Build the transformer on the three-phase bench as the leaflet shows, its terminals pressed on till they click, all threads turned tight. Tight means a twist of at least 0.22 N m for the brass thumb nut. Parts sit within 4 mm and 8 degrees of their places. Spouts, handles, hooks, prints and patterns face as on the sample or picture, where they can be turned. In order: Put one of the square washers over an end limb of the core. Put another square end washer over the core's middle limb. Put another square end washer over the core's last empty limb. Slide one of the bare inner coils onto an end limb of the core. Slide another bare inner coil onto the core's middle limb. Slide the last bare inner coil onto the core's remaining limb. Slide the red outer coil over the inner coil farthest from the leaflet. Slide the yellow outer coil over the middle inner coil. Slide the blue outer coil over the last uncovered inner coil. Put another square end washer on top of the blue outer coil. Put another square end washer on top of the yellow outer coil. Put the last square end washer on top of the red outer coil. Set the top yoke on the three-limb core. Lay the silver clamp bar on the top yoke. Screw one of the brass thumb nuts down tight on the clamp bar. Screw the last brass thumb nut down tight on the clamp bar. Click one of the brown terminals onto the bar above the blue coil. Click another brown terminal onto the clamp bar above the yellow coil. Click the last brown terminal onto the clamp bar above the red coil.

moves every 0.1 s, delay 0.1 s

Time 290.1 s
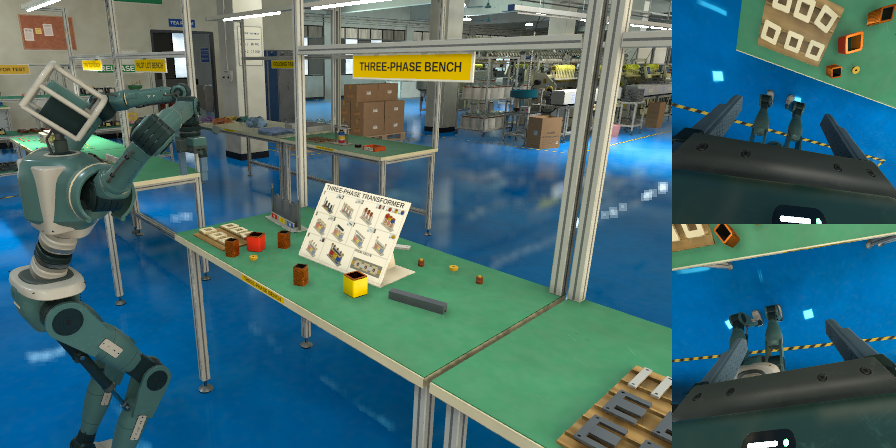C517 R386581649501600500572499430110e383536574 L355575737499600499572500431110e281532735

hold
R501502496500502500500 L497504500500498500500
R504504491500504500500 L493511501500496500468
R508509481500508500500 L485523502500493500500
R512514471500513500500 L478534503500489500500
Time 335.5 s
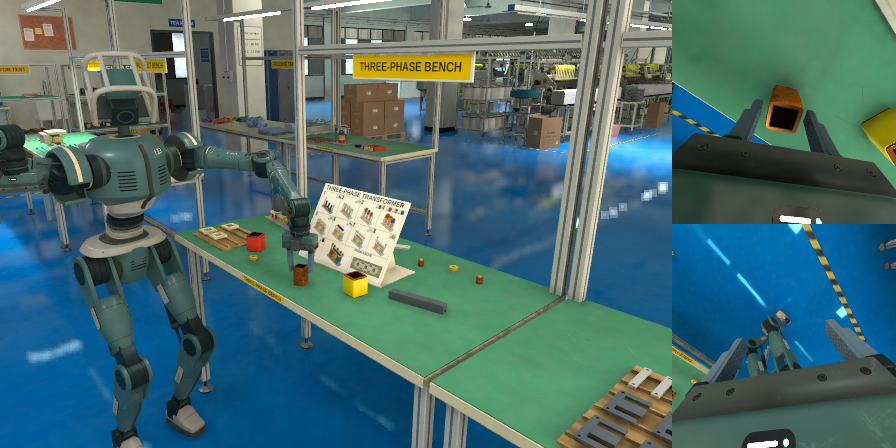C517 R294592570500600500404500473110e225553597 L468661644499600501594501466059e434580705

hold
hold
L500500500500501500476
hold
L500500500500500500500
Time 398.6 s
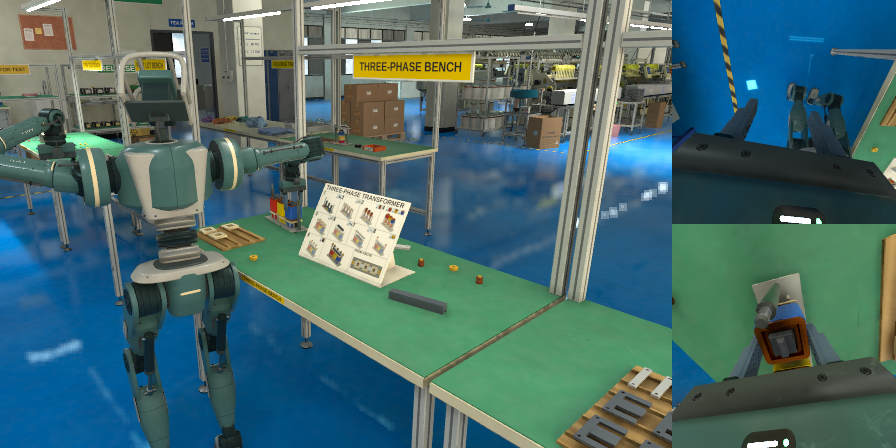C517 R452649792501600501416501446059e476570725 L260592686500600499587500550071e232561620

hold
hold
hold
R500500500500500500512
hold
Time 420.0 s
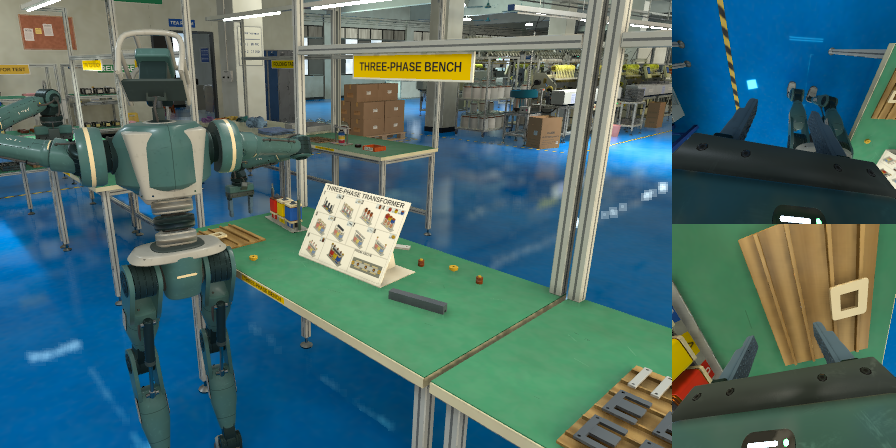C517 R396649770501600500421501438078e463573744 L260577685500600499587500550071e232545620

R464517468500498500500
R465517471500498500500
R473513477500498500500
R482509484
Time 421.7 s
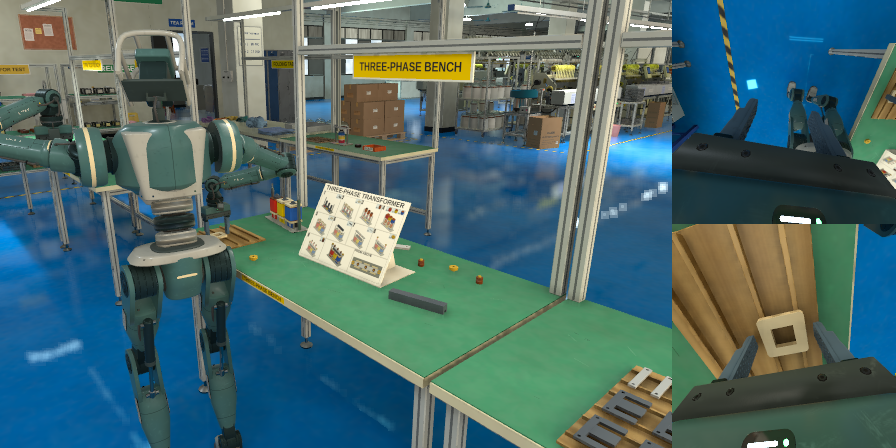C517 R375665753501600501424501435078e448590752 L260577685500600499587500550071e232545620

R500500500
R500500500500500500500
hold
hold
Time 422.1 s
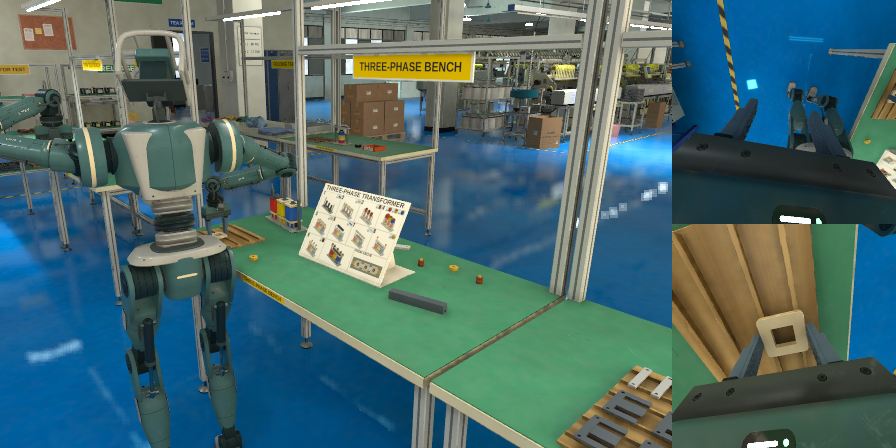C517 R375665753500600501424500435059e448590752 L260577685500600499587500550071e232545620

hold
R501496502500500500494
R503490504
R509482512500501500500
R517477521
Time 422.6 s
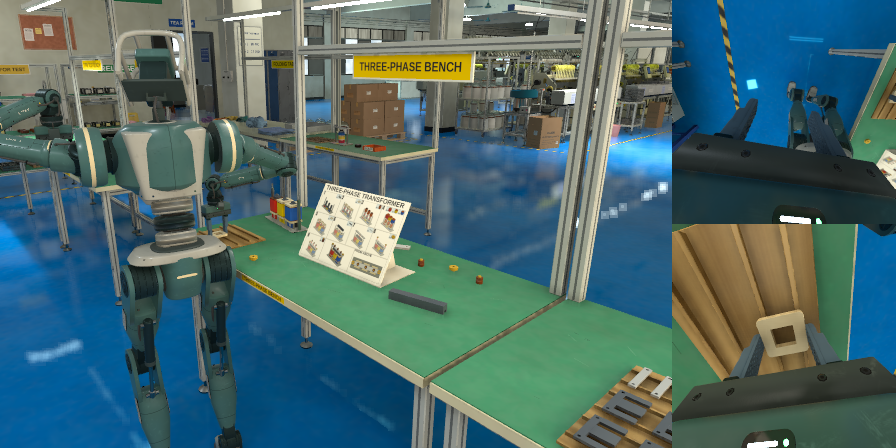C517 R376663754500600501424500435058e449589752 L260577686500600499587500550071e232545620

R524474531500502500500
R528474536499502500500
R529476539499502500500
R530480541500503500500
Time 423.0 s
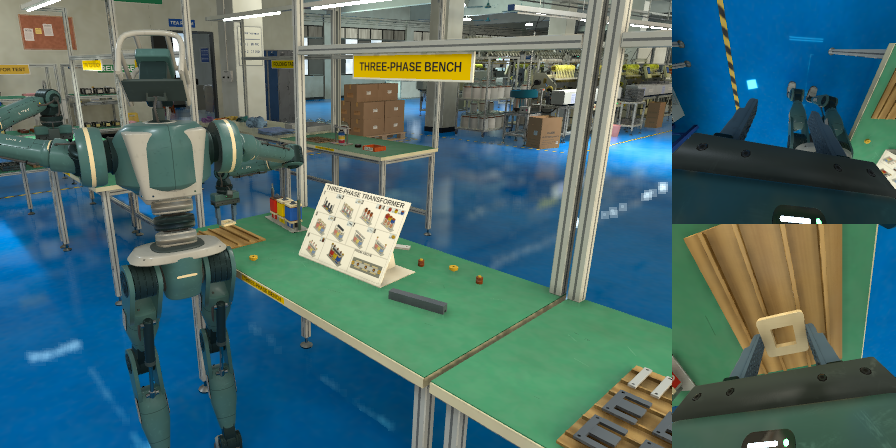C517 R385653765500600500423500436058e456580749 L260577685500600499587500550071e232545620

R531483541
R532484542500502500500
R532485542500503500500
R532486543
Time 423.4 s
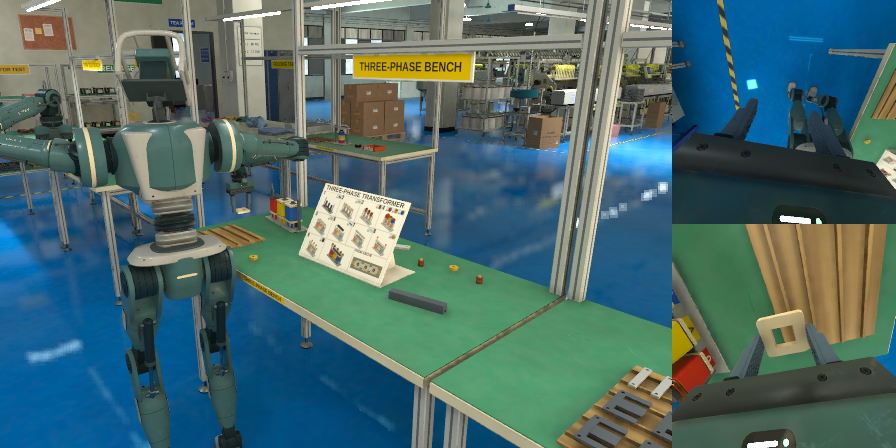C517 R398645782500600500421500439058e461573746 L260577685500600499587500550071e232545620

R532487543501503499500
R532487542
R531486542501502500500e495497506
R532486542500503500500e492499508
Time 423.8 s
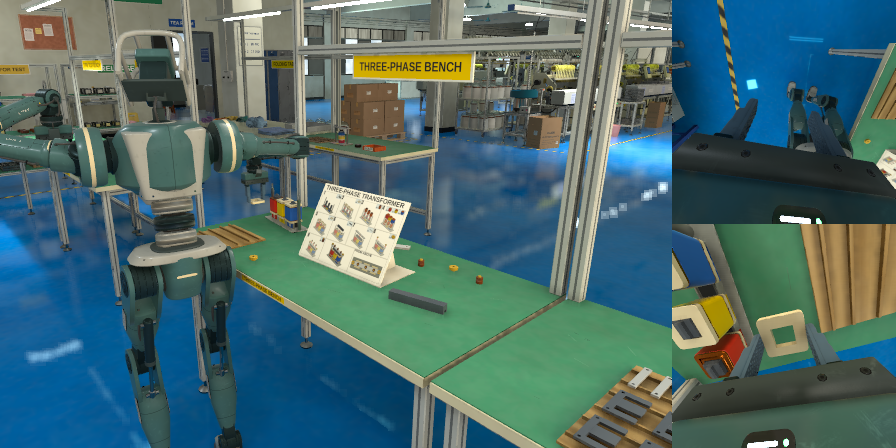C517 R412640800501600500418501442058e462572746 L260577685500600499587500550071e232545620

R532488543e488501511
R532493542500502499500
R527497536501502499500
R519501526
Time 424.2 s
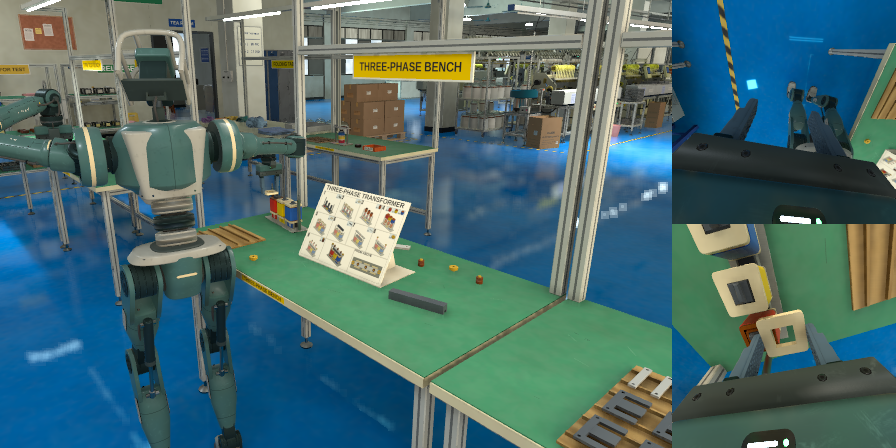C517 R425635818501600499417500445058e457572750 L260577685500600499587500550071e232545620

R512502516501501500500
hold
hold
hold
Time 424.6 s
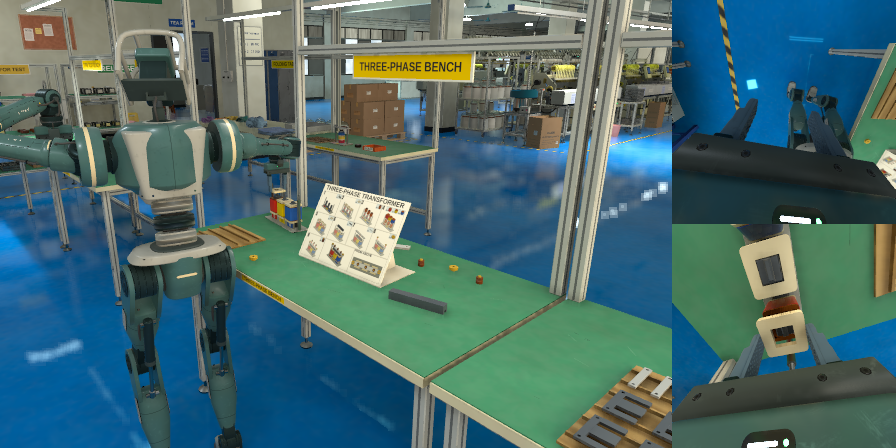C517 R431636825501600499416500446058e453573754 L260577686500600499587500550071e232545620

R500500500
R500501500
R499503500500500499500
R499505500
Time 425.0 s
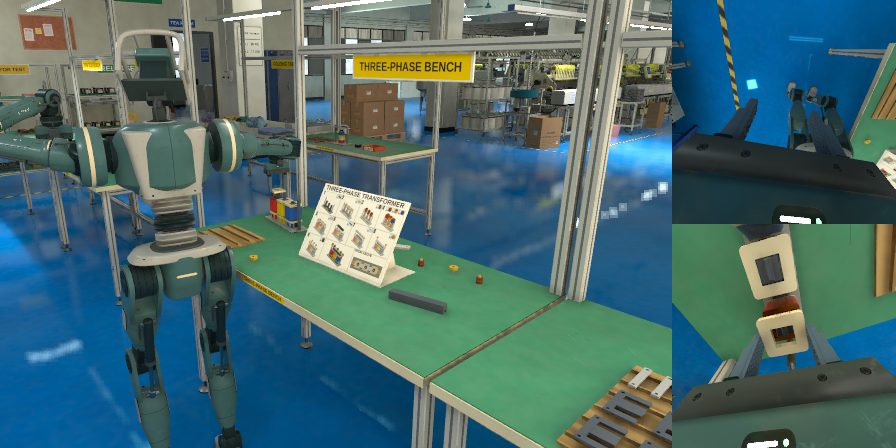C517 R431636825501600500416501446058e453573754 L260577685500600499587500550071e232545620

R499508500
R500511500
R500514500
R501513500
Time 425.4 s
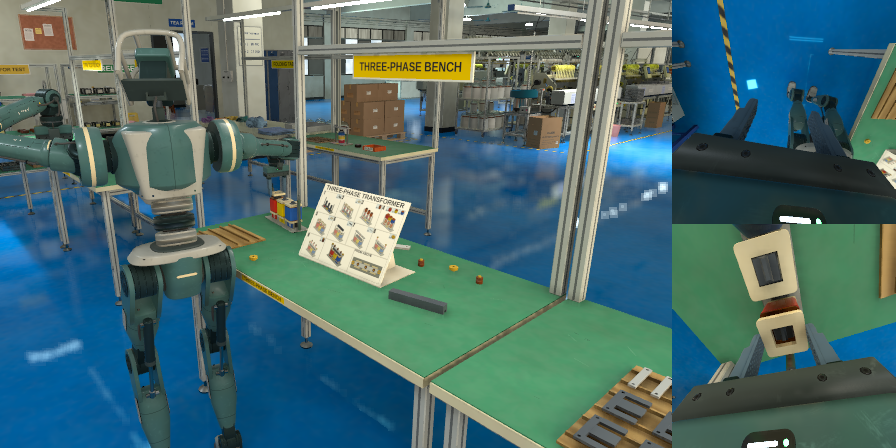C517 R431640825502600500416501446058e452574754 L260577685500600499587500550071e232545620

R500510500
R500506500
hold
hold
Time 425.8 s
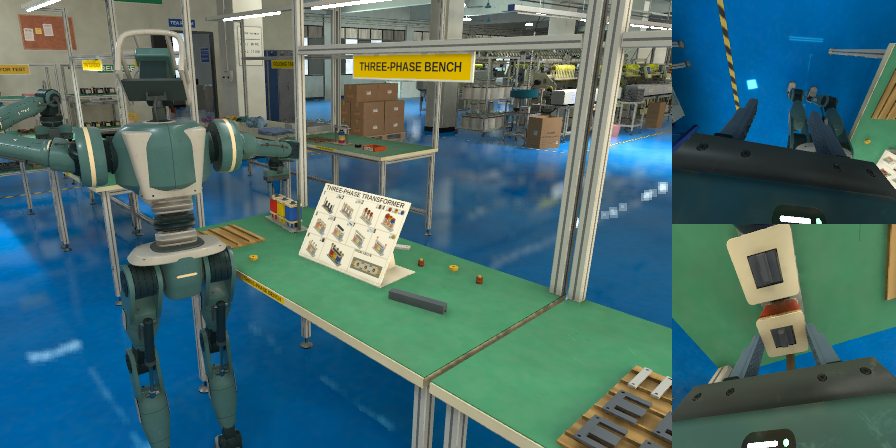C517 R431643825502600500416501446058e452576754 L260577685500600499587500550071e232545620

R500501500500500500513
hold
hold
hold
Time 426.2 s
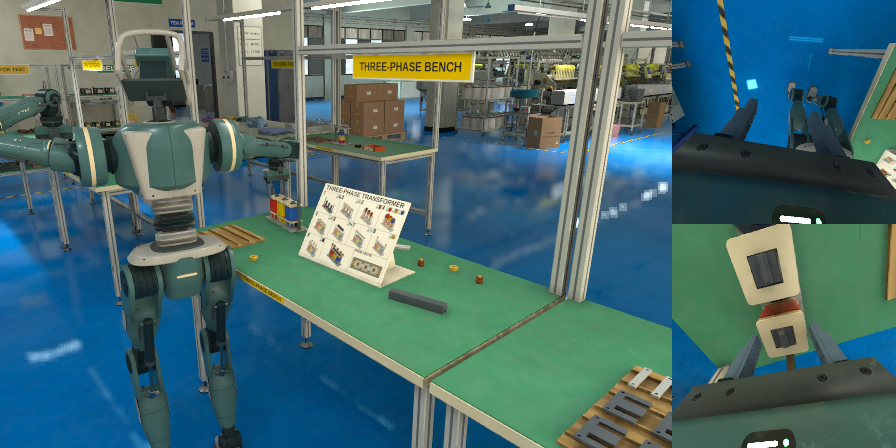C517 R431644825501600500416501446071e452576754 L260577686500600499587500550071e232545620

R500495500
R500488500500499500500
R501481499500496500500
R503478497500490500500
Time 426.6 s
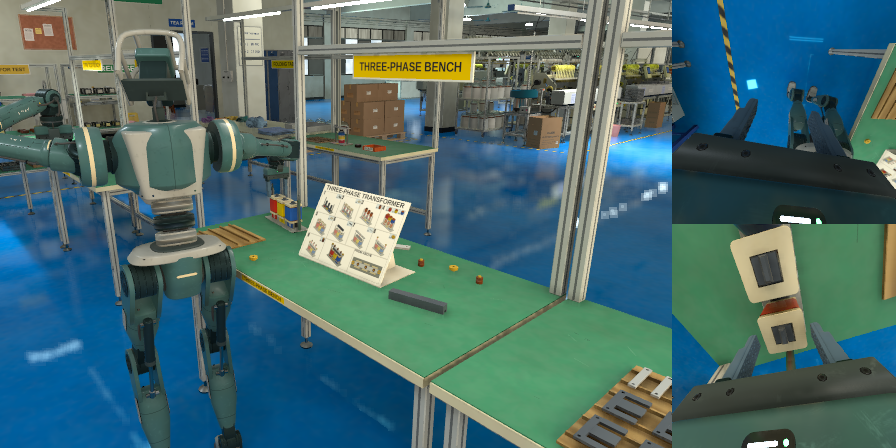C517 R431640825502600500416501445071e452575754 L260577686500600499587500550071e232545620

R504478496500486500474
R505480496500483500500
R505482495499481500500
R505483495499481500500
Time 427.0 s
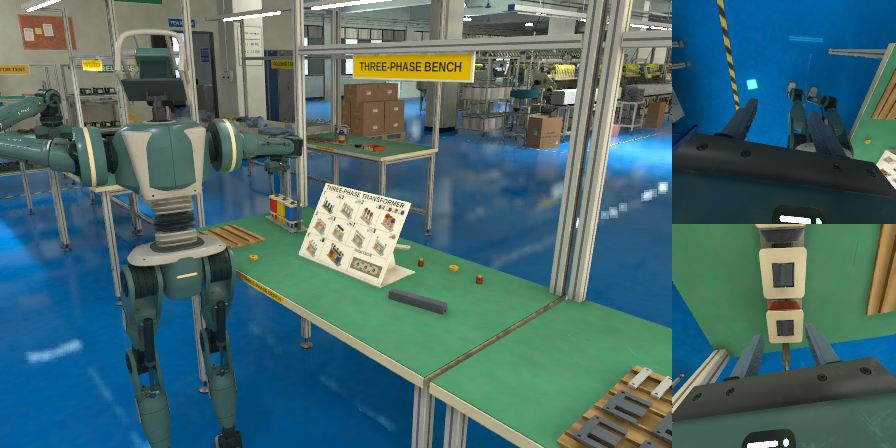C517 R433631823502600500430501429053e455572752 L260577685500600499587500550071e232545620

R504483495500481500500
R505483495500481500500
R505483495500480500500
R505483495500481500500
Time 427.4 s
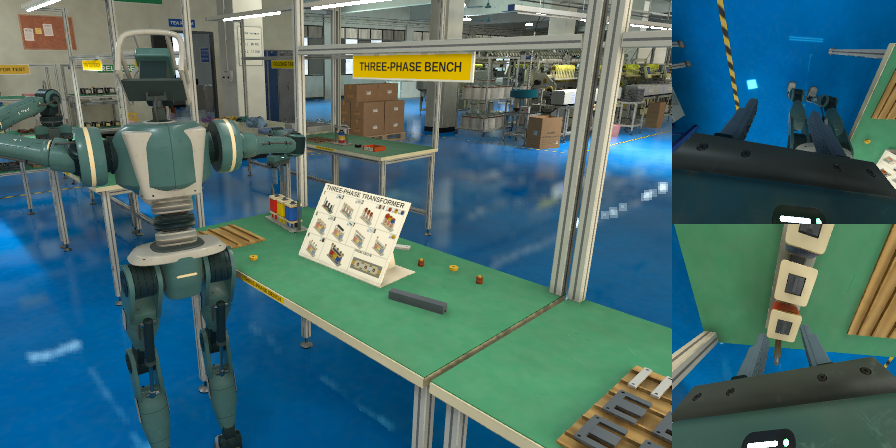C517 R435624821502600500452501412045e457569750 L260577685500600499587500550071e232545620

R505483495500481500500
R505483495500481500500
R505483495499481500500
R505483495499481500500
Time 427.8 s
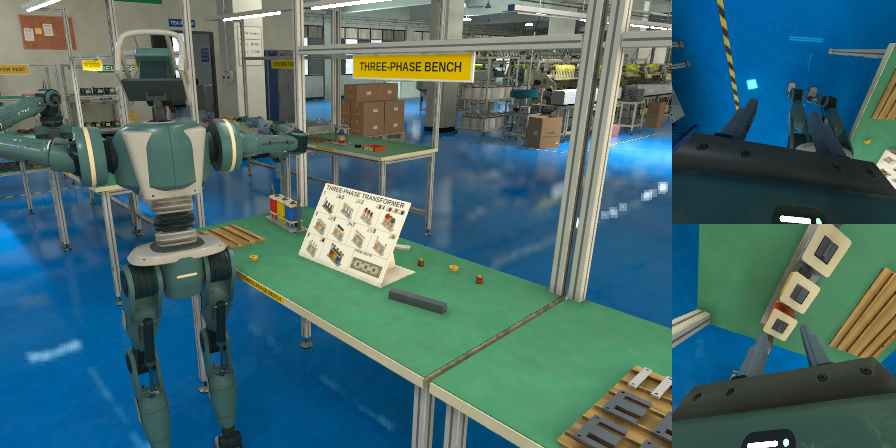C517 R437617819502600500478500402045e460567748 L260577685500600499587500550071e232545620

R505483495500481500500
R505483495500481500500
R505483495500480500500
R505483496500480500500
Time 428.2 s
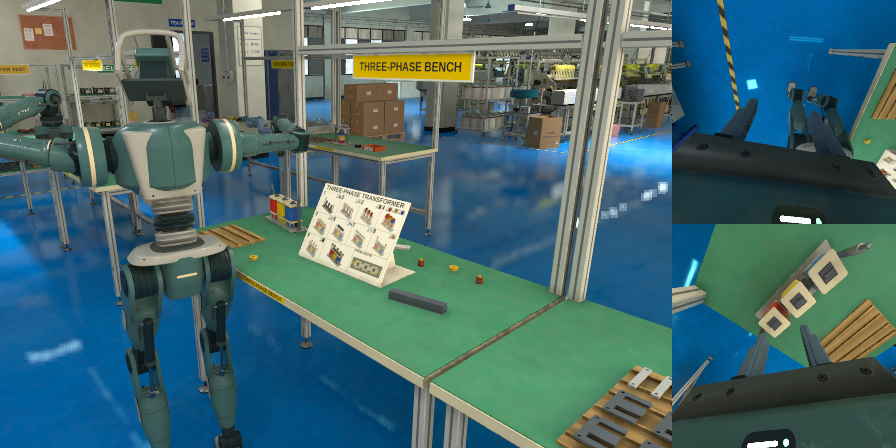C517 R439610817502600500506500400045e462565747 L260577685500600499587500550071e232545620

R505483496500481500500
R505483495500482500500
R504486495500484500500
R503490497499488500500
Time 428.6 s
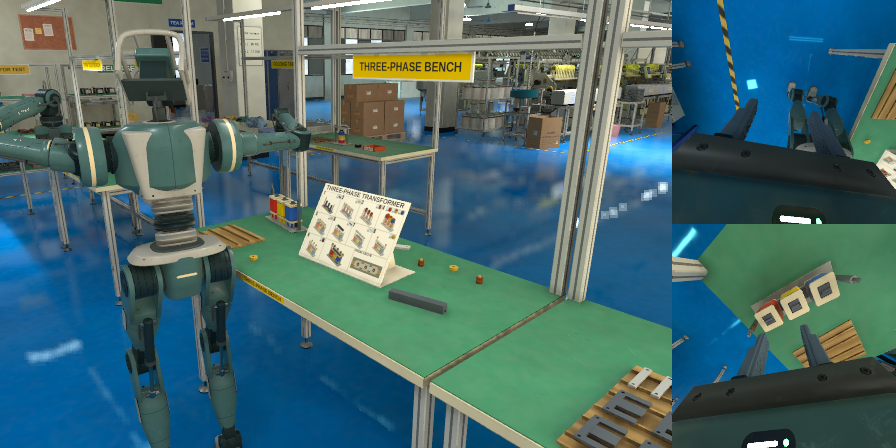C517 R441603815502600500533500406045e463564746 L260577685500600499587500550071e232545620

R501494499499493500500
hold
hold
R500500499
hold
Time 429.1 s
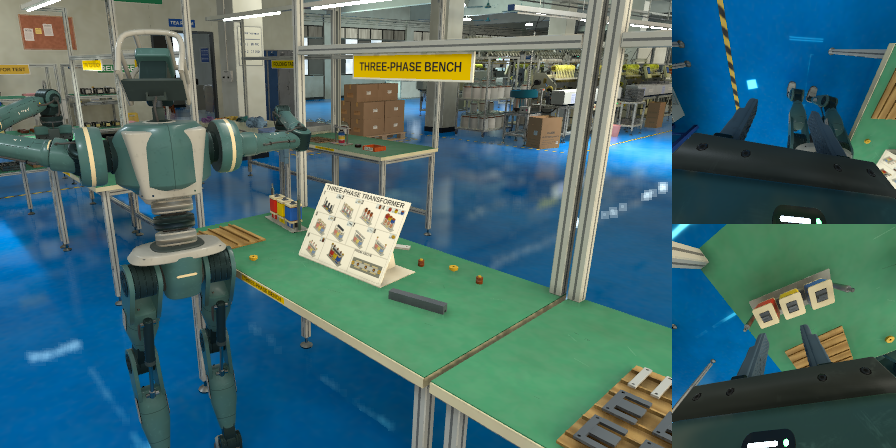C517 R441600815502600499541499409045e463563746 L260577685500600499587500550071e232545620

hold
B499500497
B495500487
B488500472
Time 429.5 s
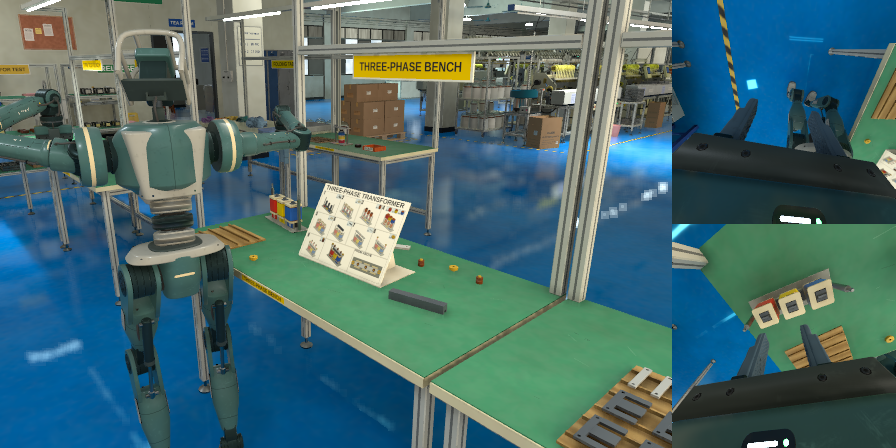C517 R442600814502600499541499409045e463563745 L260577686500600499587500550071e232545620

B481501457
B475501444
B471501435
R500500500 B468502428
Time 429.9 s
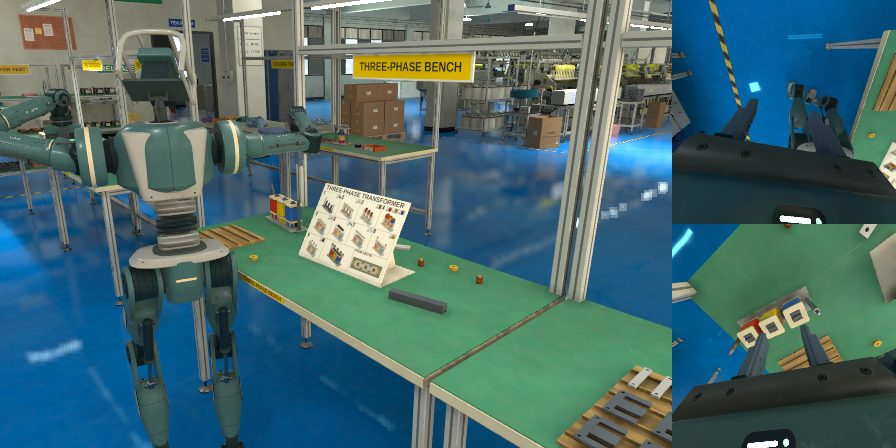C517 R463600798502600499530498405045e476563727 L268577691500600499592500540071e233545629

B467502425
B467502425
B468502428
B471502434
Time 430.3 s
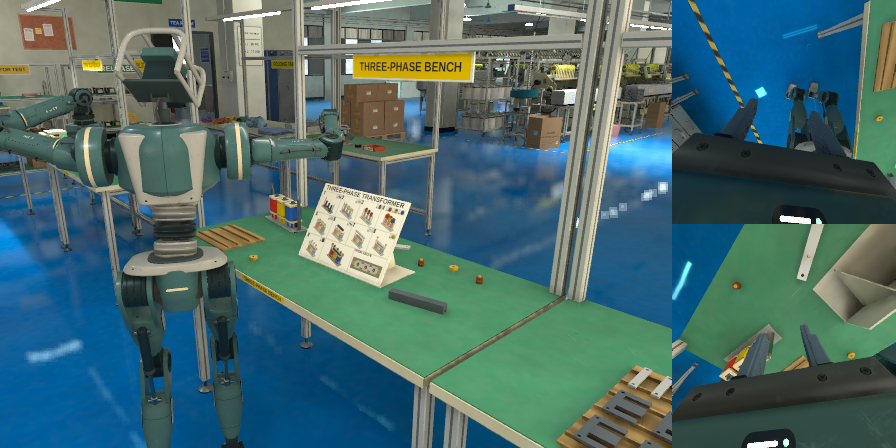C517 R497600761501600499509499400045e495563689 L284577698500600499598500519071e236545645

B475501443
B481501456
B487500470
B494500485
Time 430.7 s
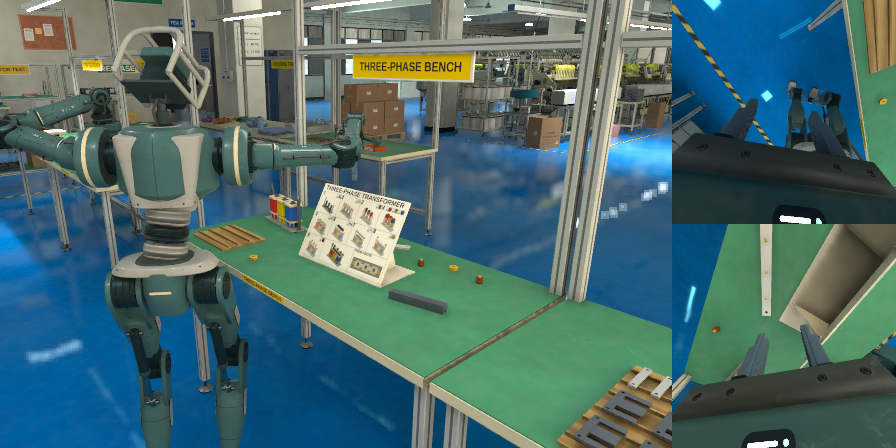C517 R518600727501600499492499400045e504563656 L297577700500600499600500503071e241545656

B497499491
B494497485
B488493470
B482490455
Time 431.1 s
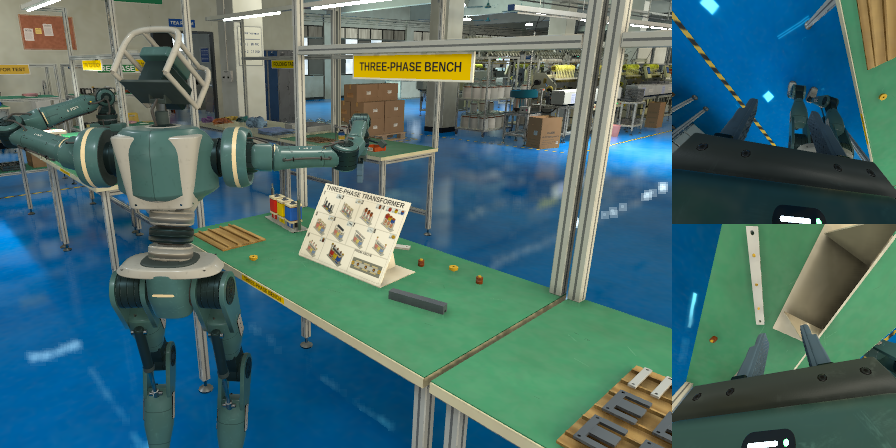C517 R522601719501600498488498401045e505563648 L300577702500600499600500498071e243545660

B477488442
B474487433
B471486427
B470486424
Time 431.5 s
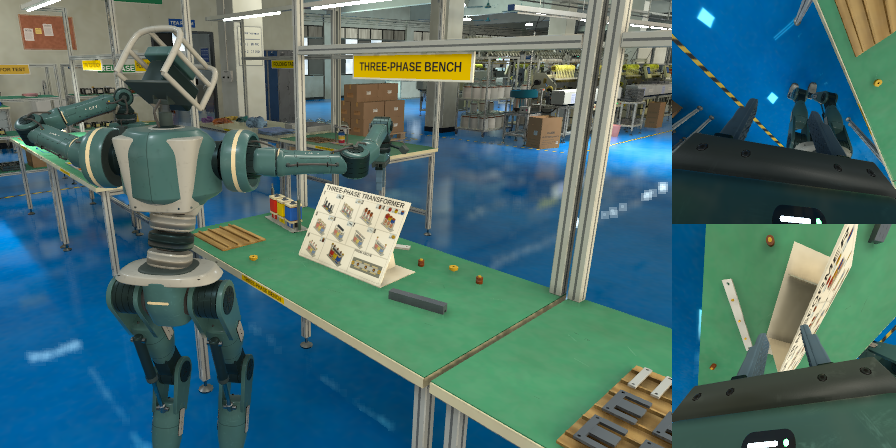C517 R540601685501600498473499404045e512563618 L318577703500600499598500483071e255545670

B470486425
B472486429
B475487435
B479489445
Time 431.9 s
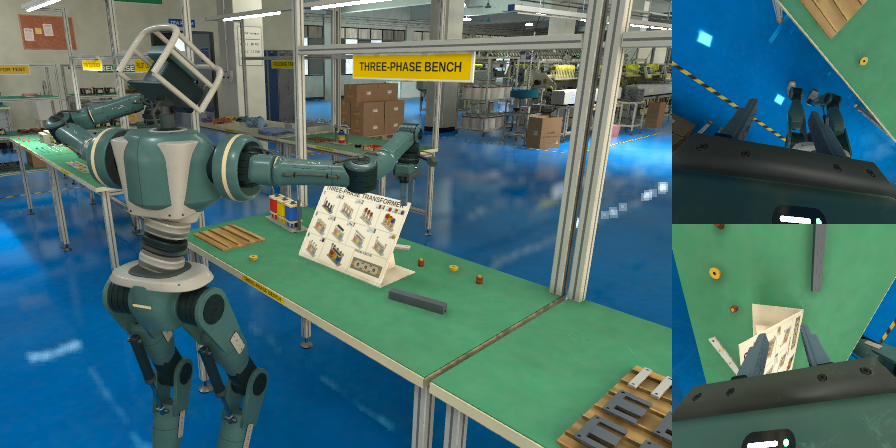C517 R555600634500600498452499412045e513563575 L342577699499600499592500462071e274545682

B484492457
B489494471
B495497486
hold
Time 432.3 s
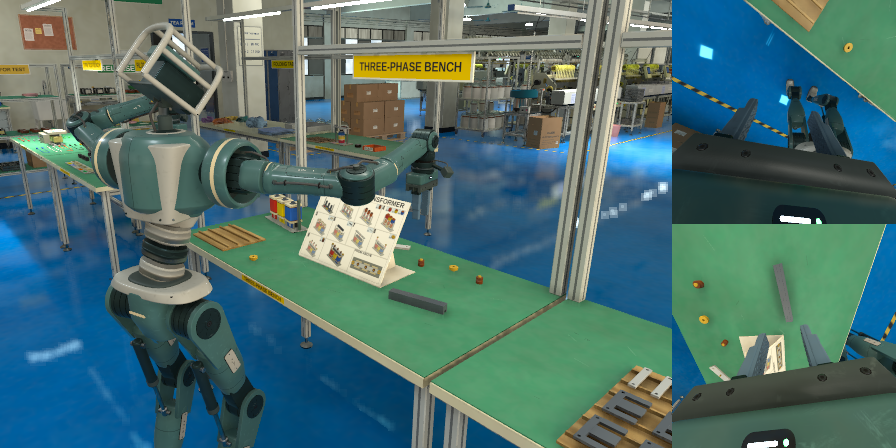C517 R559600602500600499441499419045e510563549 L357577695499600500587500450071e286545687

hold
hold
hold
hold
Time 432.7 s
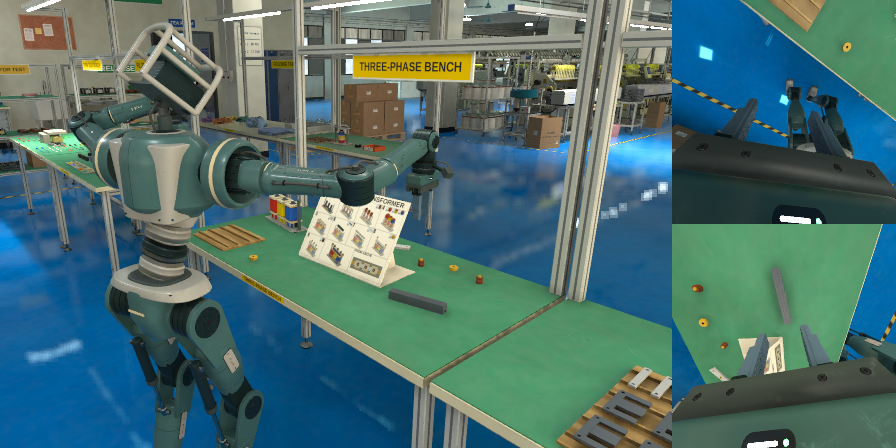C517 R559600601500600498441499419045e509563548 L357577695500600499586500449071e287545687

hold
hold
R500510500
R500522500
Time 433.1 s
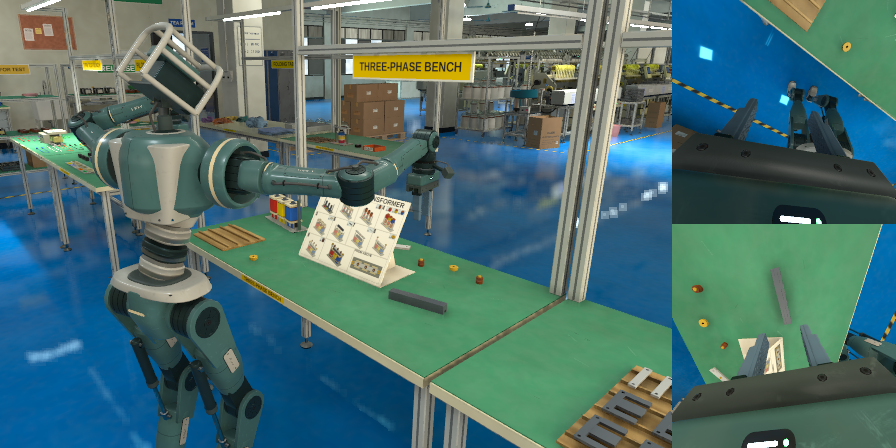C517 R559601601500600498441499419045e509563548 L357577695500600499586500449071e287545687

R500538500
R500549501
R500556501
R501557501
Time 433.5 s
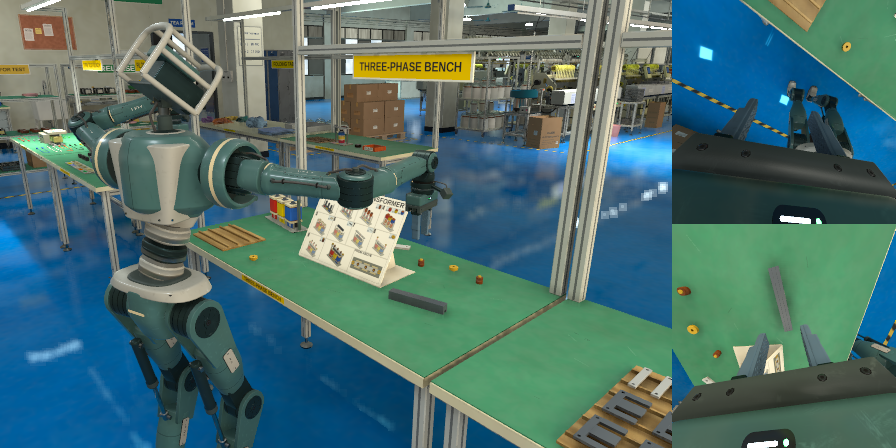C517 R559618601500600498441498419045e509565546 L357577695500600499586500449071e287545687

R500558501
R500558501
R500557501
R501554501
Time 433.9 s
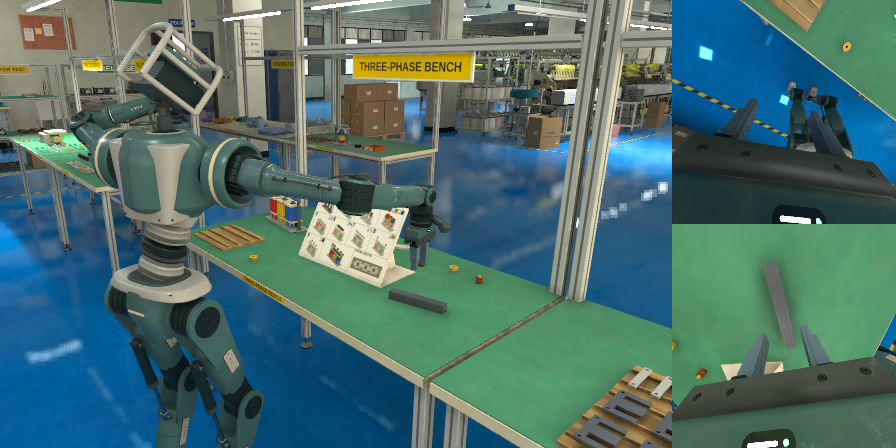C517 R559642602500600498441498419045e509570548 L357577695500600499586500449071e287545687

R501542501
R500529501
R500514500
R500505500
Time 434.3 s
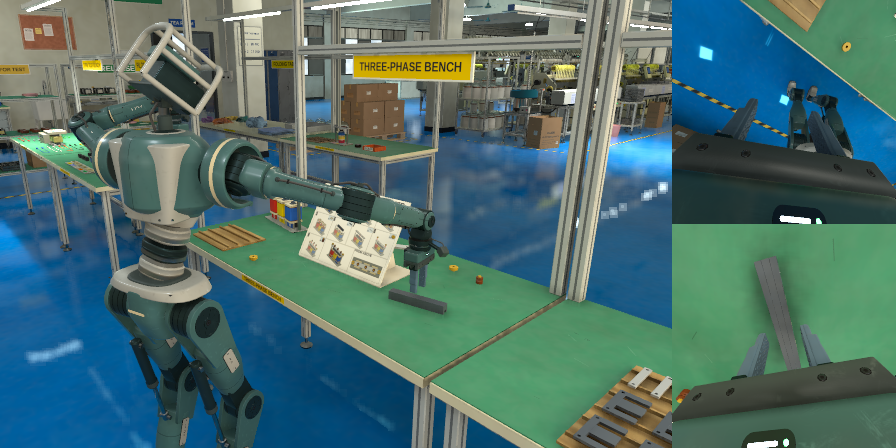C517 R559658602500600498441498419045e509576553 L357577695500600499586500449071e287545687

hold
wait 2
R500506501
R499513501500499500500
R499519501
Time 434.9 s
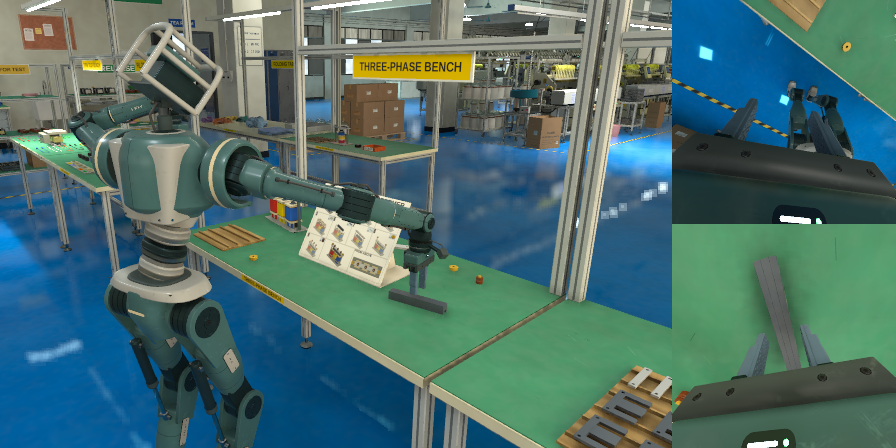C517 R559659602500600498441499419045e509577553 L357577695500600499586500449071e287545687

R500521500
R500517500
R500511501
R500505500500500499500
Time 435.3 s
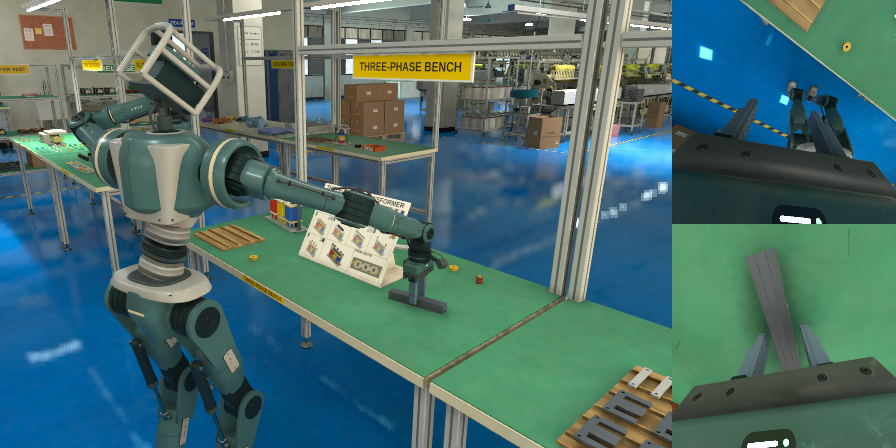C517 R559667602500600498442498418045e509580556 L357577695500600499586500449071e287545687

hold
hold
R501499500500500500460
R500500500500500500460
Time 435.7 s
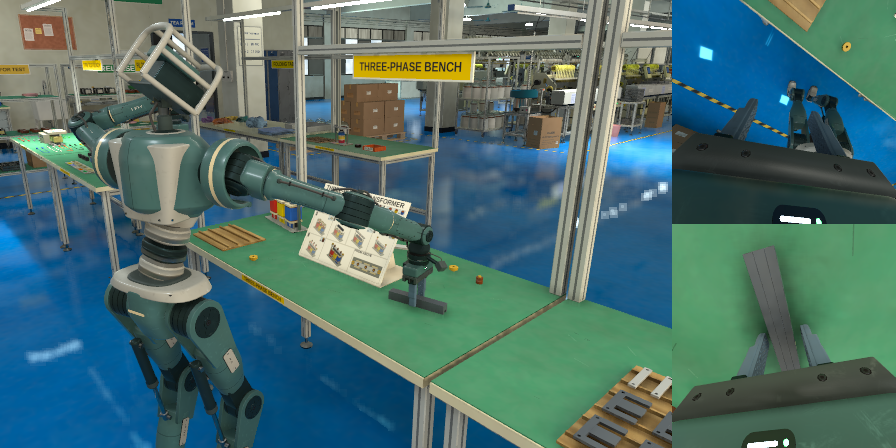C517 R558669602501600498442499418045e509581556 L357577695500600499586500449071e287545687

R500500500501500500460
R500500500500500500465
hold
R500499500500500500500
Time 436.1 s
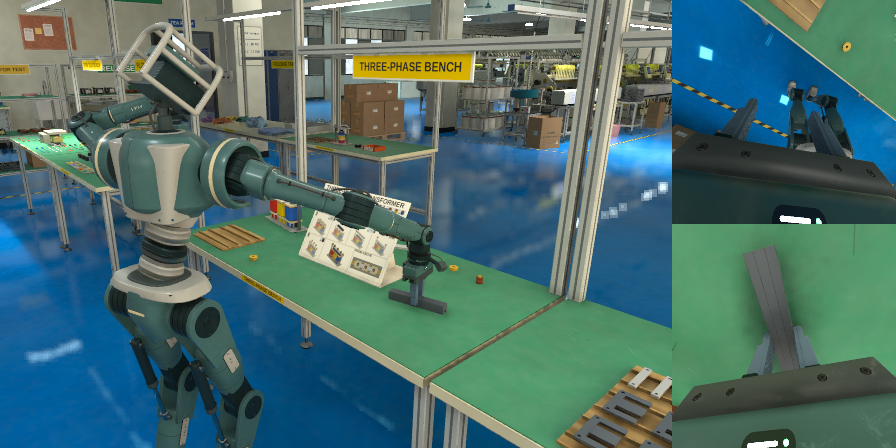C517 R559669602500600499442499418027e509581556 L357577695500600499586500449071e287545687

R500498500
R500490500
R500478500
R501458501
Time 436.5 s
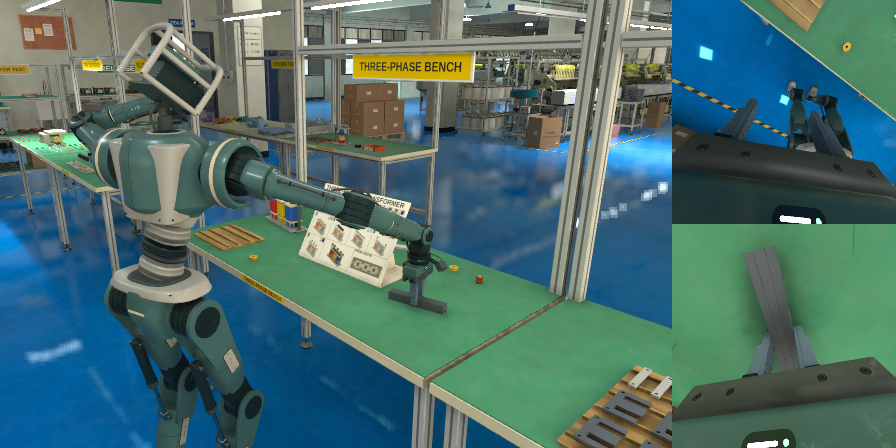C517 R558668602500600498442499418027e509581556 L358577695499600499586500449071e287545687

R500441500
R500435500
R500435500
R499438501
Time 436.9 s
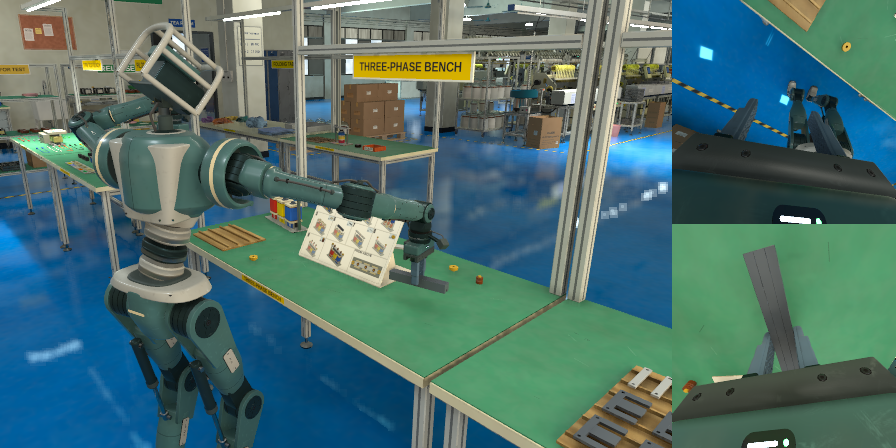C517 R559648602501600498442499419027e509573550 L358577695499600499586500449071e287545687

R500437501
R500437501
R499438501
R499439500
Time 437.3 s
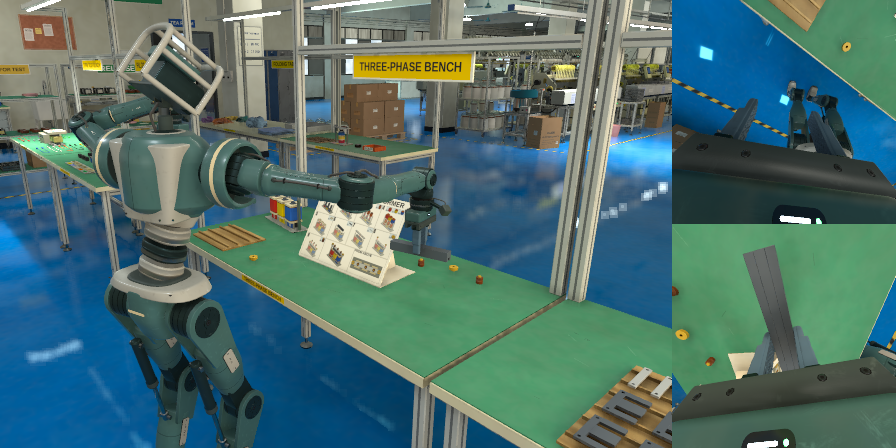C517 R559624602501600498442499419027e509567547 L358577695499600499586500449071e287545687

R499442500
R500453501
R500467501
R499482501
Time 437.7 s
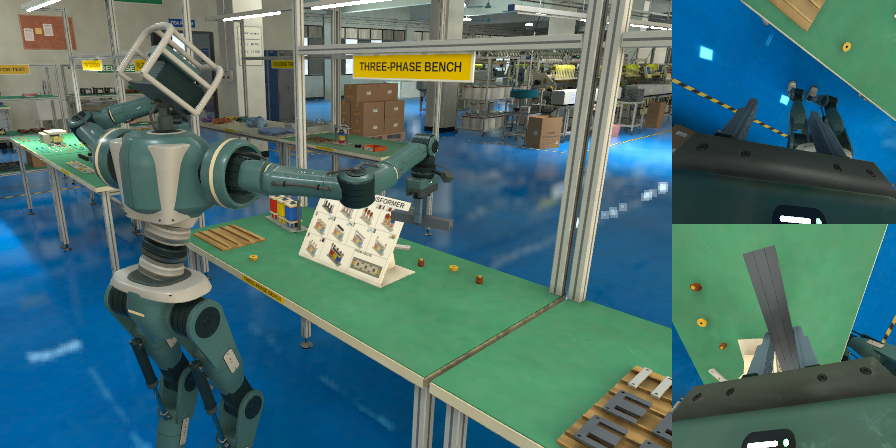C517 R559602602501600498441499419027e510564549 L358577695499600499586500449071e287545687

hold
hold
R499497500
hold
hold
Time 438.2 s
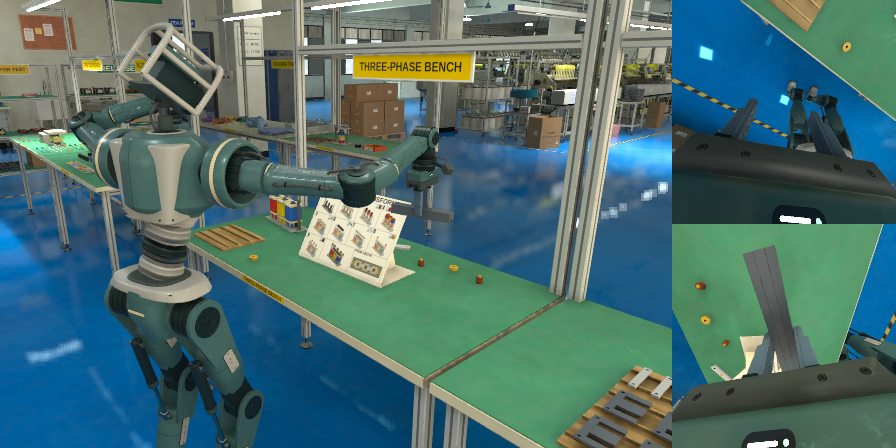C517 R559598603501600499441499419027e510564550 L358577695499600499586500449071e287545687

R498496500
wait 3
B502501503
B507505511
B515511524
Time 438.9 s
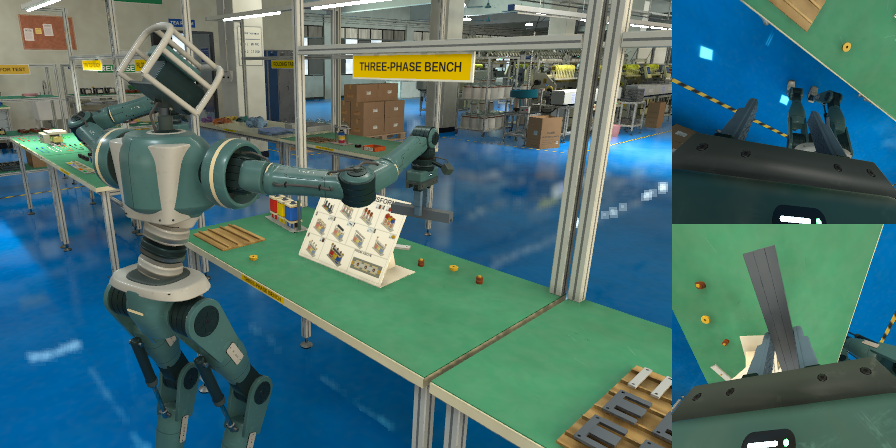C517 R559598604500600499442499419027e510564550 L357576695499600500587500450071e286545687

B523518537
B531524549
B536529558
B541533567
